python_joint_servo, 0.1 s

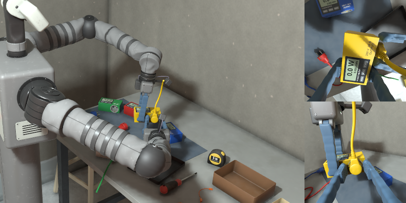R joints 72 56 -107 108 -118 -27 -161, 543 -66 166, 43 90 -5, 90 -43 1, 41. L joints 99 13 -103 85 -104 99 13, 515 2 165, -12 1 -99, -42 -91 4, 59. Camera -301 -1463 1089, 45 77 -46, 88 -48 6
right.servo_j([1.264, 0.971, -1.868, 1.886, -2.053, -0.479, -2.815])
right.gripper.move(0.041)
left.servo_j([1.735, 0.234, -1.806, 1.481, -1.814, 1.732, 0.230])
left.gripper.move(0.059)

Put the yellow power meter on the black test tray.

right.servo_j([1.262, 0.973, -1.867, 1.887, -2.054, -0.479, -2.815])
right.gripper.move(0.043)
left.servo_j([1.737, 0.235, -1.805, 1.482, -1.814, 1.732, 0.233])
left.gripper.move(0.049)
